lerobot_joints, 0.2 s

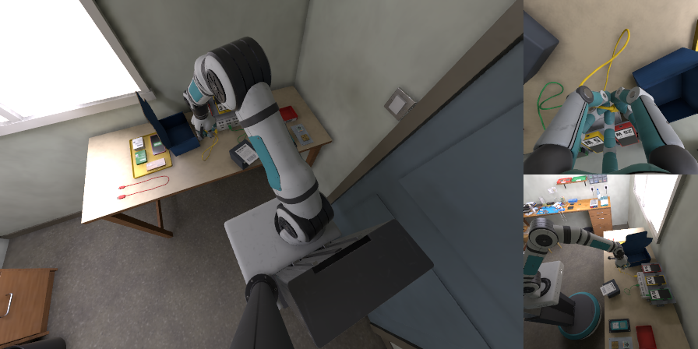R joints -13 37 95 -1 36 3, 665 141 996, 19 3 -98, 96 19 20, 15, tips 0 -12 145, 10 -4 144, 9 9 145, -15 16 145, -9 -2 144. Torso joints 766. Base. Camera 0 159 1692, 41 -21 -89, -44 -90 0
{"j1.pos": -13.3, "j2.pos": 37.5, "j3.pos": 95.2, "j4.pos": -1.0, "j5.pos": 35.8, "j6.pos": 2.8, "grip.pos": 9, "thumb_x.pos": 0.0, "thumb_y.pos": -11.6, "thumb_z.pos": 144.6, "index_x.pos": 10.1, "index_y.pos": -3.6, "index_z.pos": 144.0, "middle_x.pos": 9.1, "middle_y.pos": 8.9, "middle_z.pos": 144.8, "ring_x.pos": -14.7, "ring_y.pos": 15.9, "ring_z.pos": 144.9, "little_x.pos": -9.4, "little_y.pos": -2.2, "little_z.pos": 143.8, "t1.pos": 765.5, "forward.pos": 0.0, "left.pos": 0.0, "turn_left.pos": 0.0}

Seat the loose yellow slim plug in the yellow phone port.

{"j1.pos": -11.0, "j2.pos": 38.3, "j3.pos": 94.1, "j4.pos": -2.2, "j5.pos": 35.1, "j6.pos": 7.5, "grip.pos": 0, "thumb_x.pos": 0.0, "thumb_y.pos": -8.7, "thumb_z.pos": 143.4, "index_x.pos": 5.5, "index_y.pos": -1.7, "index_z.pos": 141.5, "middle_x.pos": 3.7, "middle_y.pos": 4.8, "middle_z.pos": 141.6, "ring_x.pos": -9.6, "ring_y.pos": 13.1, "ring_z.pos": 142.5, "little_x.pos": -5.0, "little_y.pos": -1.6, "little_z.pos": 141.1, "t1.pos": 765.5, "forward.pos": 0.1, "left.pos": 0.0, "turn_left.pos": 0.0}
